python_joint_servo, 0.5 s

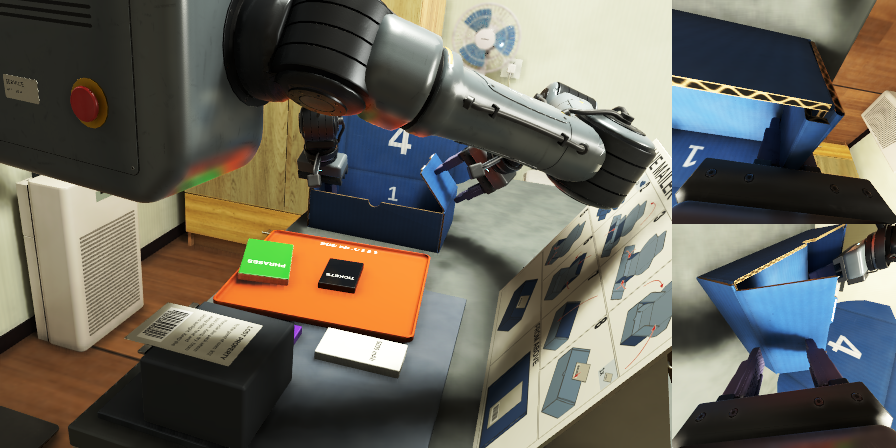R joints 58 52 -57 78 -57 18 114, 622 -242 1046, 33 72 -62, -9 67 73, 59. L joints 80 8 -97 72 -71 -29 159, 598 23 954, 40 6 -92, -13 99 1, 15. Torso joints 496. Base. Camera -491 -507 1403, 84 39 -38, 44 -89 7
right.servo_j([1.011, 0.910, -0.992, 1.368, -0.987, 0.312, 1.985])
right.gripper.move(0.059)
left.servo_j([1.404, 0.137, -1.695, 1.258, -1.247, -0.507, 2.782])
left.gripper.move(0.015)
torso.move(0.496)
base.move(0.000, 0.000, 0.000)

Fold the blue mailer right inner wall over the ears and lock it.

right.servo_j([1.022, 0.888, -1.017, 1.356, -0.987, 0.257, 1.965])
right.gripper.move(0.058)
left.servo_j([1.403, 0.135, -1.698, 1.258, -1.248, -0.515, 2.789])
left.gripper.move(0.009)
